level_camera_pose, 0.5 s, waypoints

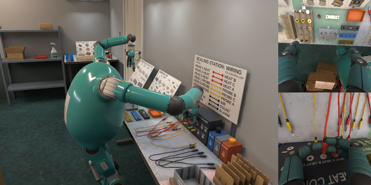R 325 640 1204, -8 98 19, -39 -21 90, 6, tips 0 -13 128, 12 10 130, -12 10 130. L -59 397 1691, 0 100 0, 31 0 -95, 126, tips 0 75 145, 12 -74 147, -12 -74 147. Base. Camera 733, 0 34 94, 100 -1 0
R581660551492598519461479590006t500500500i500500500m500500500 L485599673500600500531500405126t500500500i500500500m500500500 B500500500

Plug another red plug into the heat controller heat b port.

R585660552492598519461479590000t500515490i500486492m500486492
